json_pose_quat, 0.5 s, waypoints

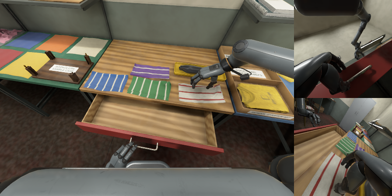R 526 -296 843, 0 1 -100, 17 99 1, 60, tips 17 9 123, 27 85 125, 6 85 125, -13 40 67. L 230 70 719, 75 -54 -38, -30 23 -93, 38, tips 17 -19 123, 26 -74 125, 6 -74 124, -13 -40 67. Base. Head 0 55. Camera 122 0 1305, 57 0 -82, 0 -100 0
{"right": {"position": [0.526, -0.296, 0.843], "rotation": [0.001, -0.083, -0.997, -0.004], "gripper": 0.060, "thumb": [0.017, 0.009, 0.123], "index": [0.027, 0.085, 0.125], "middle": [0.006, 0.085, 0.125], "ring": [-0.013, 0.040, 0.067]}, "left": {"position": [0.230, 0.070, 0.719], "rotation": [0.258, -0.377, 0.740, -0.494], "gripper": 0.038, "thumb": [0.017, -0.019, 0.123], "index": [0.026, -0.074, 0.125], "middle": [0.006, -0.074, 0.124], "ring": [-0.013, -0.040, 0.067]}, "base": [0.000, 0.000, 0.000], "head": [-0.001, 0.959]}

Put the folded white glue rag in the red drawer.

{"left": {"position": [0.271, 0.135, 0.802], "rotation": [0.175, -0.304, 0.817, -0.457], "gripper": 0.051, "thumb": [0.017, -0.013, 0.123], "index": [0.026, -0.080, 0.125], "middle": [0.006, -0.080, 0.125]}}
